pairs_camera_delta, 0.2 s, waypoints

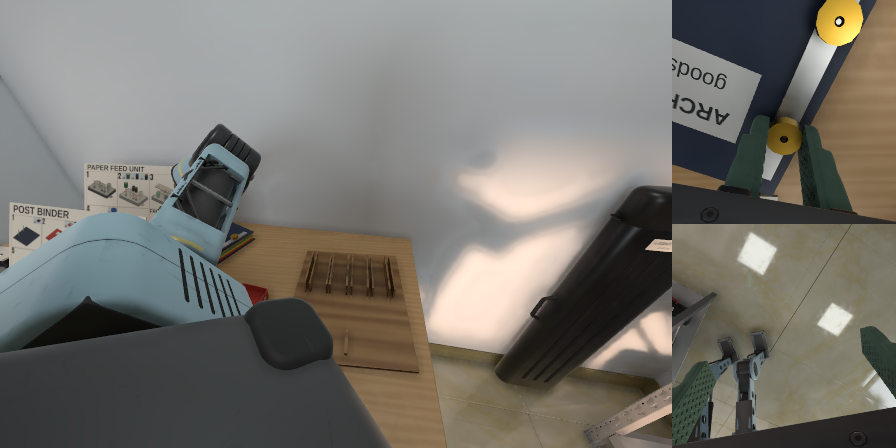R 506 298 -43, 0 84 54, 56 45 -70, 110. L -414 77 760, 0 84 54, 93 20 -31, 23. Base. Head 56 33. Camera 535, 0 -84 -54

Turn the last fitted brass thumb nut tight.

R: position x=+0 y=+0 z=+0 | L: position x=+1 y=+0 z=+0 rotation rx=+0.0 ry=+21.9 rz=+14.1 grip=-23 | base forward=+0 left=+0 turn_left=+0.0
